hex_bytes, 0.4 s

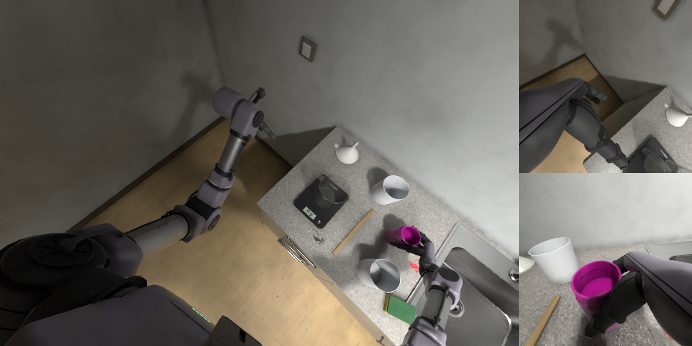R 593 845 52, -33 73 59, 87 0 49, 88, tips 15 -8 124, 26 104 125, 5 87 125, -14 87 121, -37 92 108. L 29 606 403, 66 71 -24, 32 -56 -77, 96, tips 15 12 123, 26 -105 124, 5 -106 125, -16 -106 122, -40 -102 103. Base. Head 32 68. Camera 906, 0 93 37, 100 0 0

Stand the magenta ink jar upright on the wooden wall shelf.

8008008008008008004988059048297FA77A8258007C97FB80682F8008057EE804800800800800800800000800800800800800800800800800800800800800800800800800800800800
